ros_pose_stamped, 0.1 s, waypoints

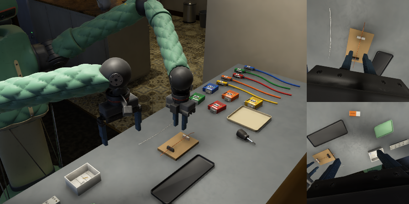R 879 171 242, 0 0 -100, 0 -100 0, 110. L 811 470 105, -1 0 -100, 98 18 -1, 30. Camera 1558 -184 807, -70 50 -51, 59 80 -3
right_pose: {position: {x: 0.8791, y: 0.1712, z: 0.2421}, orientation: {x: 1.000, y: 0.000, z: -0.001, w: 0.001}}
right_gripper: {position: 0.1100}
left_pose: {position: {x: 0.8114, y: 0.4701, z: 0.1055}, orientation: {x: -0.641, y: -0.768, z: 0.003, w: 0.003}}
left_gripper: {position: 0.0303}

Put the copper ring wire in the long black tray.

right_pose: {position: {x: 0.8786, y: 0.1713, z: 0.2425}, orientation: {x: 1.000, y: 0.000, z: 0.000, w: 0.001}}
left_pose: {position: {x: 0.8230, y: 0.4668, z: 0.0800}, orientation: {x: -0.636, y: -0.771, z: 0.000, w: 0.000}}
